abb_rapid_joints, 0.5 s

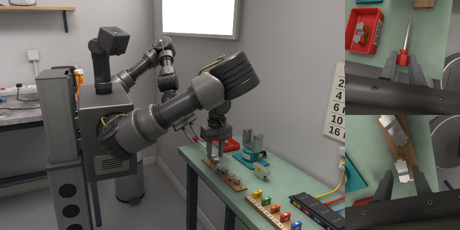R joints 128 28 -114 125 -67 24 96, 431 -191 892, 0 0 -100, -100 1 0, 37. L joints 127 12 -119 136 -32 -25 115, 421 -19 886, 37 -54 -76, -92 -8 -39, 22. Torso joints 555. Base. Camera 7 -975 1363, 29 90 -33, 95 -31 -1
T_ROB_R: MoveAbsJ [127.5,28.0,-113.8,125.1,-66.8,24.0,95.8], vmax, fine, tool0;
T_ROB_R: g_MoveTo 36.8;
T_ROB_L: MoveAbsJ [126.6,11.5,-118.7,136.3,-32.4,-25.2,114.7], vmax, fine, tool0;
T_ROB_L: g_MoveTo 22.3;
Set_torso [554.9];
Set_base [0.0,0.0,0.0];

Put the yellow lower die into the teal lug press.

T_ROB_R: MoveAbsJ [125.3,28.0,-114.3,125.9,-66.3,21.1,96.4], vmax, fine, tool0;
T_ROB_L: g_MoveTo 0.2;
